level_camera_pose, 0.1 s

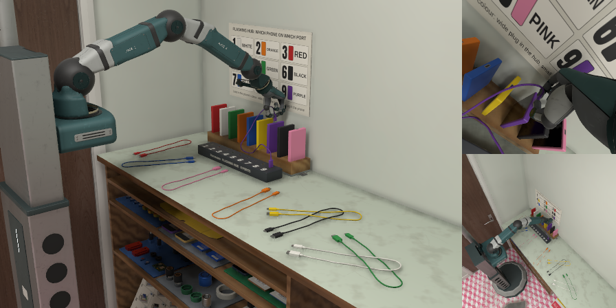R 161 552 2067, 6 100 1, 80 -5 60, 1, tips 18 35 106, 19 57 108, 7 45 63. Base. Camera 732, 0 32 95, 100 1 0
R540638767506600501580495560001t500500500i500500500m500500500 B500500500

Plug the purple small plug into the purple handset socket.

R541639766506600500580495560000t501513493i503488492
